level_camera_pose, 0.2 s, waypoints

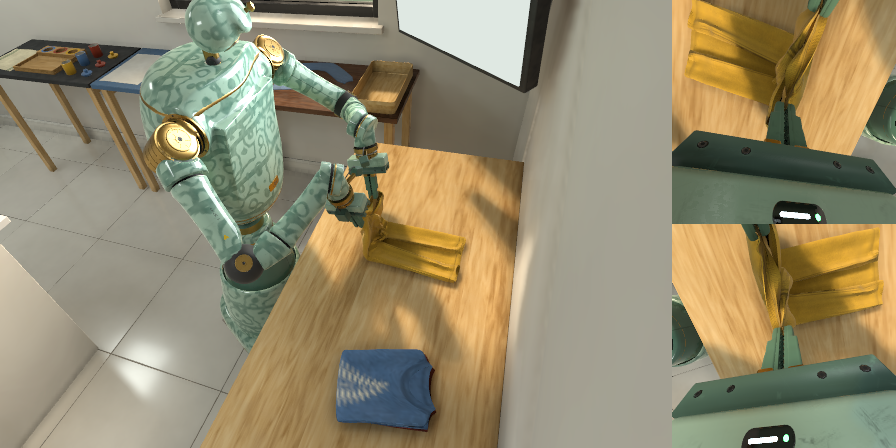R -11 870 865, 29 94 18, 90 -21 -39, 4. L 38 873 984, 11 94 -33, -94 20 27, 3. Base. Camera 1015, -6 71 70, 100 9 0
R497718466529594518590479461004 L509718496511594467406520527003 B500500500

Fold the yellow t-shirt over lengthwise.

R501716465532593517589477461001 L513717495513593465406523527002
